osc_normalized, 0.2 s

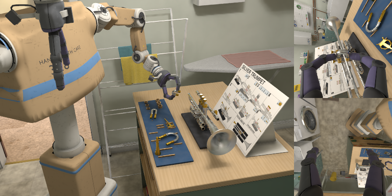R 297 -258 569, 0 0 -100, -57 82 0, 126, tips 0 -74 146, 0 74 147. L 305 459 183, 77 -48 -42, -48 -1 -88, 31, tips 0 24 130, 0 -24 130. Base. Camera 728 -716 784, -40 80 -44, 91 42 -6

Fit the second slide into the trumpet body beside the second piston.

[0.000, 0.000, 0.000, 0.000, 0.000, 0.000, -1.00, 0.000, 0.000, 0.000, 0.000, 0.000, 0.000, 0.095, -0.076, 0.070, -0.018, -0.348, -0.094, 0.74, 0.000, 0.000, 0.000, 0.000, 0.000, 0.000, 0.000, 0.000, 0.000]
